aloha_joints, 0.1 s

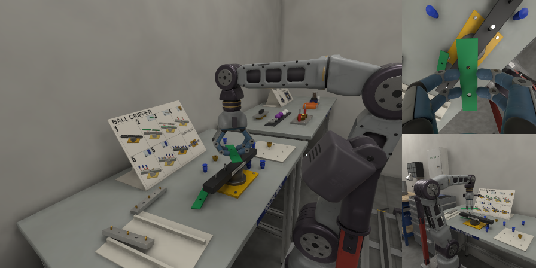R joints -2 -20 109 1 90 144, 579 15 137, 0 2 -100, -78 -62 -1, 26, tips 18 -22 130, 18 20 130, -18 21 130, -18 -21 130. Torso joints 113. Base. Camera 254 590 424, 59 -75 -30, -80 -60 -8
[-0.039, -0.345, 1.909, 0.018, 1.576, 2.509, 0.21, 0.018, -0.022, 0.130, 0.018, 0.020, 0.130, -0.018, 0.021, 0.130, -0.018, -0.021, 0.130, 0.113, 0.000, 0.000, 0.000]

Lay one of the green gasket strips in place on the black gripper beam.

[0.149, -0.310, 1.873, -0.002, 1.579, 2.631, 0.09, 0.018, -0.015, 0.127, 0.018, 0.009, 0.124, -0.018, 0.010, 0.125, -0.018, -0.009, 0.124, 0.113, 0.000, 0.000, 0.000]
